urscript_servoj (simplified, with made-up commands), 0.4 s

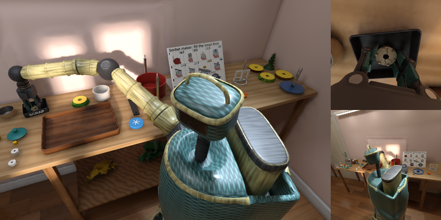R joints 122 40 39 53 -54 -84 -94, 914 -570 24, 1 1 -100, -100 -7 -1, 48. Torso joints 401. Base. Camera 221 433 816, -7 -76 -65, -100 8 2
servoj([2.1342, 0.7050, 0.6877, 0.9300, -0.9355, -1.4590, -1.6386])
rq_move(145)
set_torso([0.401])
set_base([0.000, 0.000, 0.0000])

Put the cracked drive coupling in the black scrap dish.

servoj([2.1306, 0.7059, 0.6860, 0.9309, -0.9347, -1.4548, -1.6394])
rq_move(167)
set_base([0.000, 0.000, 0.0001])
